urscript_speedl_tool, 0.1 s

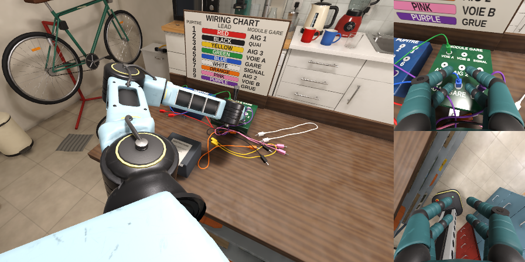R 430 336 -205, 0 100 0, 18 0 -98, 25, tips 19 -20 131, 19 20 131, -19 20 131, -19 -20 131. L 154 459 604, 24 57 79, 96 0 -29, 20, tips 18 18 131, 19 -18 131, -19 -19 131, -19 19 131. Base. Head 66 44. Camera 530, 0 69 72, 100 0 0

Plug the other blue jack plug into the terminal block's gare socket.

speedl(in_tool([-0.006, 0.003, -0.002, 0.00, 0.00, 0.00]), a=5) # right
rq_move(199) # right
set_thumb([0.000, 0.000, 0.000]) # right
set_index([0.000, 0.000, 0.000]) # right
set_middle([0.000, 0.000, 0.000]) # right
set_ring([0.000, 0.000, 0.000]) # right
speedl(in_tool([0.039, 0.058, -0.209, 0.35, -0.26, -0.29]), a=5) # left
rq_move(191) # left
set_thumb([0.000, 0.000, 0.000]) # left
set_index([0.000, 0.012, 0.001]) # left
set_middle([0.000, 0.012, -0.004]) # left
set_ring([0.000, -0.014, -0.004]) # left
set_base([0.000, 0.000, 0.00])
set_head([0.00, 0.00])
